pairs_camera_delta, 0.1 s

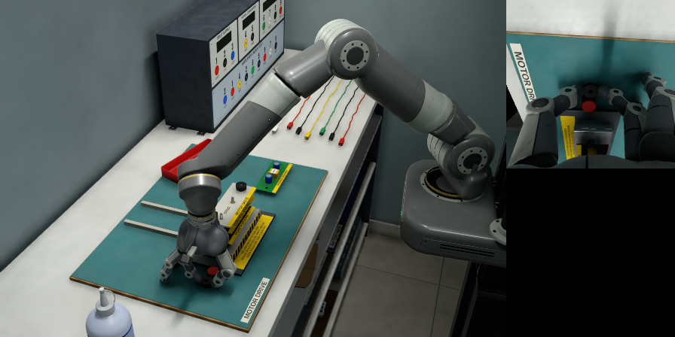R -108 256 1347, 1 83 56, -93 -19 30, 23, tips 0 -24 176, 30 94 176, 0 22 178, -30 94 176. Base. Camera 992, -1 -83 -55

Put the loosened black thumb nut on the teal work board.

position x=+0 y=-2 z=-2 grip=+3 thumb thumb_x=+0 thumb_y=-3 thumb_z=+0 index index_x=+0 index_y=+0 index_z=+0 middle middle_x=+0 middle_y=+2 middle_z=+0 ring ring_x=+0 ring_y=+1 ring_z=+0 | base forward=+0 left=+0 turn_left=+0.0
